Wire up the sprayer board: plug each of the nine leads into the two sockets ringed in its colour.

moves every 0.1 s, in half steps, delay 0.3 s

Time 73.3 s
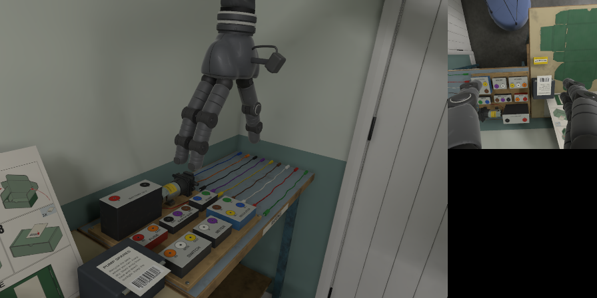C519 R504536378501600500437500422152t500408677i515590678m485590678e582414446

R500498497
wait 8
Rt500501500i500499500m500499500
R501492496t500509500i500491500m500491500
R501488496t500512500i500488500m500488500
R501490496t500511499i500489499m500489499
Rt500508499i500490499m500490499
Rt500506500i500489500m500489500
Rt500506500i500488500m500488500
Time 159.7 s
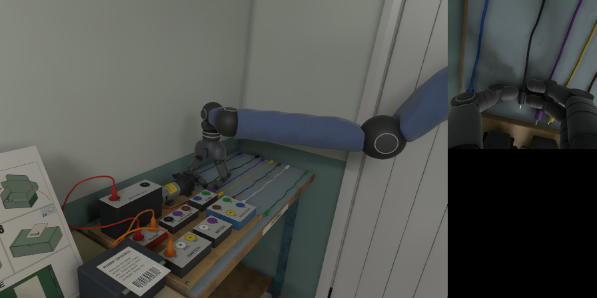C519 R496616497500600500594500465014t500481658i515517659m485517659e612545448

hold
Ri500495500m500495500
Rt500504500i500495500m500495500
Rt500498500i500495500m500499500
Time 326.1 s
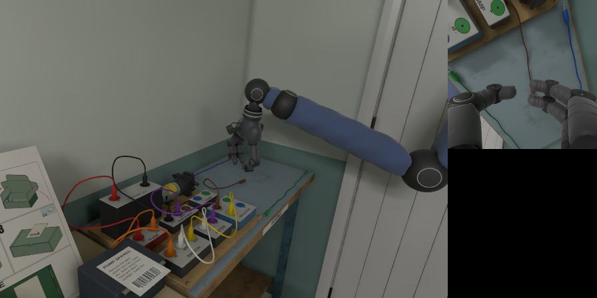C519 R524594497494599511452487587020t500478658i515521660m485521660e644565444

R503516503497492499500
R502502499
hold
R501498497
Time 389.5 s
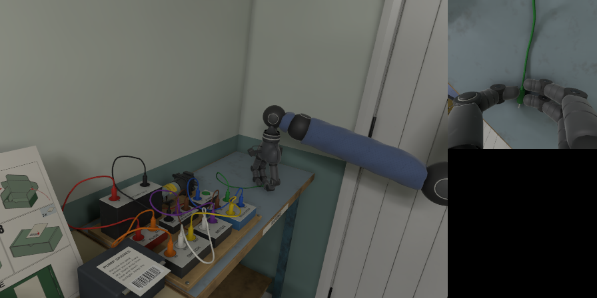C519 R548616504500600500464500593006t500483659i515510660m485513660e656570436

Rt500508497i500496497m500494498
Rt500508496i500494497m500494497
hold
hold
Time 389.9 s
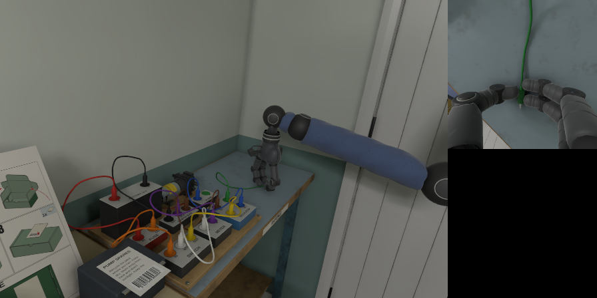C519 R548616504500600500464500593005t500483658i515509660m485513660e656570436

R503494497
R502482495500502500500
R498460494501508502500
R493438492503516503500
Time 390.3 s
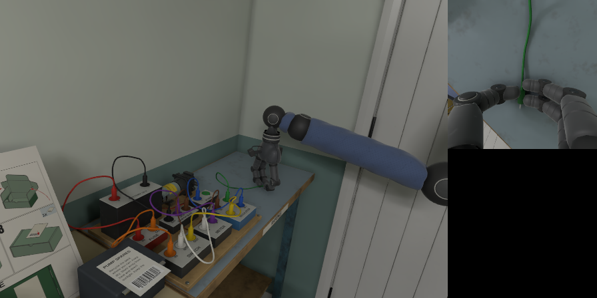C519 R548616504500600500464500593003t500485658i515509660m485512659e656570436

R478418481505530509500e487494501
R457406467508542516500e493496503
R439412455510544526500
R428430447509542535500
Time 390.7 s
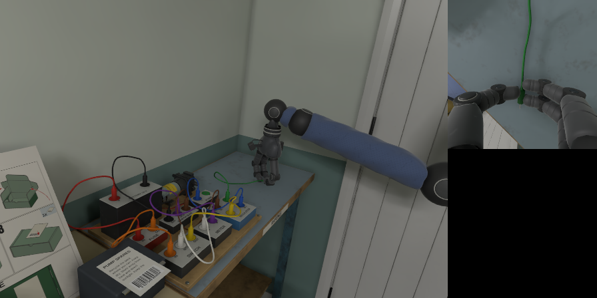C519 R547609503499600501470499595003t500485658i515509660m485512659e655570435

R418448440509536544500
R413462437508530553500
R410476434507520557500
R408488435506512560500
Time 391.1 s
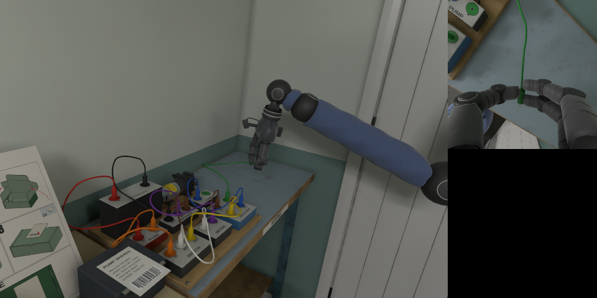C519 R533591494482598511503489599003t500485658i515509660m485512659e657570437

R406502436504502561500e546510503
R406516436503492557500e531512469
R415534441501478553500e521512443
R429546450497466548500e515510451
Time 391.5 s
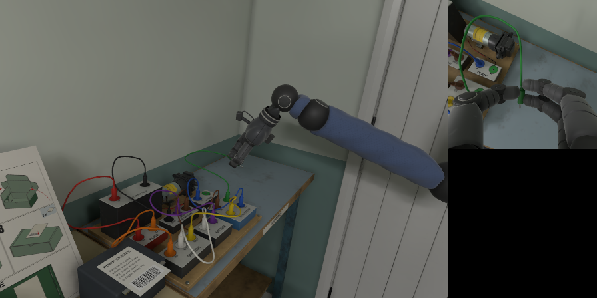C519 R513585480449583522524490596003t500485658i515509660m485512659e667572444

R460544468497470536500e512504480
R488536485497480520500e510502503
R500520496497490510500e505500509
R502506499
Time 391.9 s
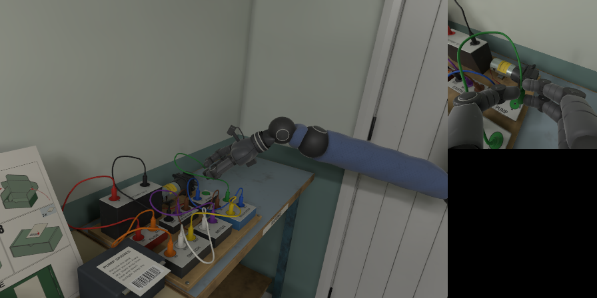C519 R493591468419558512513498599003t500485658i515509660m485512659e671574437

hold
hold
hold
hold
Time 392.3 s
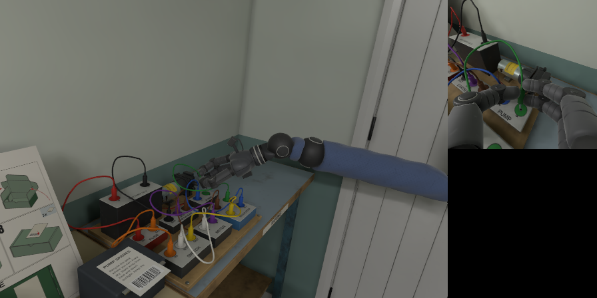C519 R491596466414550504505500600003t500485658i515509660m485512659e673574437

R503498501
hold
Rt500506497i500495497m500495498
R501498497t500504498i500496498m500496498
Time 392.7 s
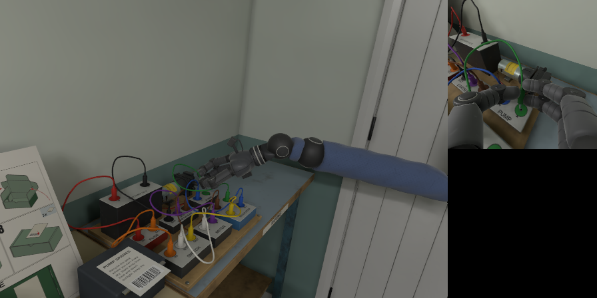C519 R490596466414550504505500600003t500485658i515509660m485512659e673574437

hold
Rt500505498m500496498
R501500497t500504498
R502510499
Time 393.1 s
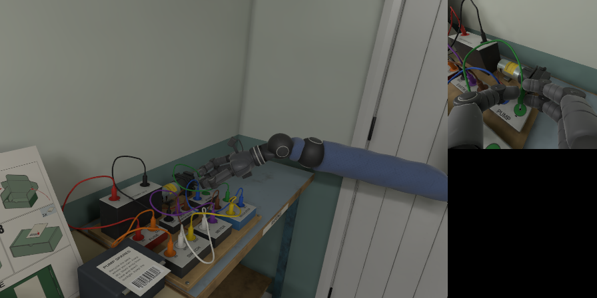C519 R491596466414550504505500600003t500485658i515509660m485512660e673574437

R500514500
R499510498503500501500m500497499
R499506498t500504499
R499504498i500497499
